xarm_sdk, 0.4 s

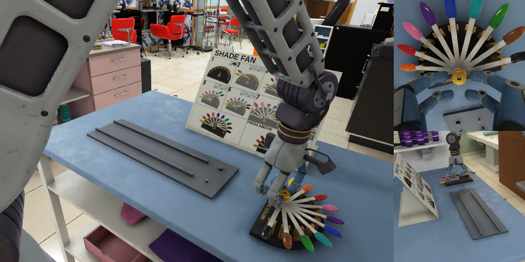R 746 -260 48, 0 0 -100, -96 26 0, 34, tips 18 -25 131, 18 24 131, -18 17 128, -18 -18 128. Base. Camera 267 -325 437, 76 45 -48, 54 -84 6
arm.set_servo_cartesian([746.0, -260.3, 48.4, -179.9, 0.0, -105.2])
arm.set_gripper_position(226)
arm.move_thumb(18.4, -25.1, 131.2)
arm.move_index(18.4, 24.5, 131.1)
arm.move_middle(-18.4, 16.8, 128.4)
arm.move_ring(-18.4, -17.7, 128.4)
base.move(0.0, 0.0, 0.0)

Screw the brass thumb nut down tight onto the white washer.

arm.set_servo_cartesian([746.0, -260.3, 48.5, -179.9, 0.0, -103.2])
arm.set_gripper_position(208)
arm.move_thumb(18.4, -23.8, 130.9)
arm.move_index(18.4, 23.5, 130.1)
arm.move_middle(-18.4, 22.8, 130.4)
arm.move_ring(-18.4, -21.9, 129.6)
